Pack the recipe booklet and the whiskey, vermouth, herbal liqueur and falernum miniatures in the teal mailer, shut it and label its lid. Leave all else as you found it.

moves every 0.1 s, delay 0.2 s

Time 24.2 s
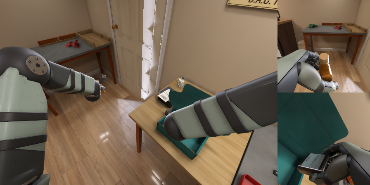C545 R563614310522598499583481552049t513509605i518571606m503571605r489565602e551517272 L439619384530564570592500461050t512492604i518431606m503428606r489428602e438534301 E507545

hold
hold
R501500498503506501500
R502501500506512503500e493502502 Lt503486498i500509499m500505499r501502500
R504505503509517507500e496501502
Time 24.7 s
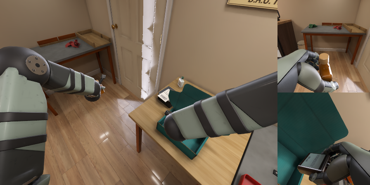C545 R563614310522598500585481549049t513509605i518571606m503571605r489565602e551517272 L439619384530564570592500461050t512492604i518431606m503428606r489428602e438534301 E507545

R506508505510520511500e507503504
R509512507510523513500
R511514508510524514500
R512515508509525511500
R512515506509527508500
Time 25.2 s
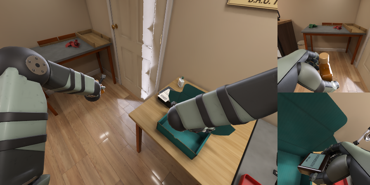C545 R565619314506599511599493513049t513509605i517571606m503571605r489565602e555519275 L439619384530564570592500461049t514492604i518431605m503429605r490429602e438534301 E507545

R511515505508528504500
R508516505508528501500 Lt500486499
R503517507508528496500
R498517508508528493500
R495516508508526492500e471528521
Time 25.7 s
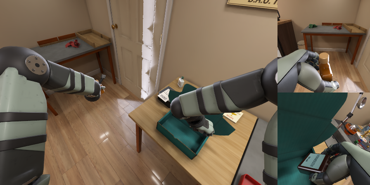C545 R570627317507597523595501468049t513509605i517571606m503571605r489565602e558526282 L439619384530564570592500461050t514492604i518431605m503429605r490429602e438534301 E507545

R495514506509524492500e472526517
R497510504508520495500e483520512
R500506502507516498500
R501502500505509500500
R501500499
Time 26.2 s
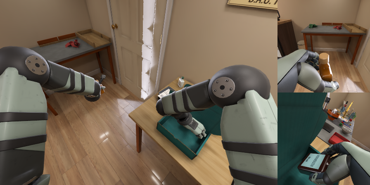C545 R569634321530591529571498430049t513509605i517571606m503571605r489565602e547540292 L439619384530564570592500461050t513492604i518431605m503429605r490429602e439534300 E507545

hold
R500499499500500500500
hold
hold
R501499498
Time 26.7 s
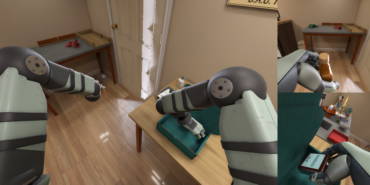C545 R569634322531590530569500428049t513509605i517571606m503571605r489565602e547540292 L439619384530564570592500461050t513492604i518431605m503429605r490429602e438534301 E507545

hold
R502505500
R504516504500501500500
R505527506
R506534506
R505535504
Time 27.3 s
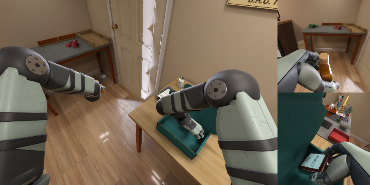C545 R570639323531591529569500427049t513509605i517571606m503571605r489565602e547543294 L439619384530564570592500461050t513492604i518431605m503429605r490429602e438534301 E507545

R504530502
R503523500
R501517499
R499513498
R497510496
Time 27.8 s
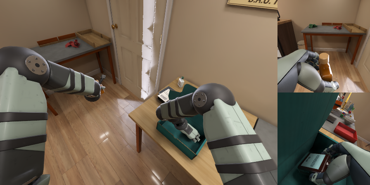C545 R572655325531591529569500427049t512509605i517571606m503571605r489565602e546558299 L439619384530564570592500461050t513492604i518431605m503429605r490429602e438534300 E507545

R497509495
R498510496
R499509497
Ri499491499m500496500r501498499
hold
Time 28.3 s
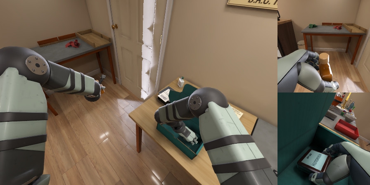C545 R570659324531590530569500427049t513509605i518571605m504571605r489566603e546561300 L439619384530564570592500461050t513492604i518431605m503429605r490429602e439534301 E507545

hold
R501500499t500507499i500495500m500498500r501498500
R501498499t500499500i500500501m500499500r500500501
R501497499i500501500m500501500r500501500
R501495499i500501500r500501500
R501491498t499500500i500501500m500502500r500502499
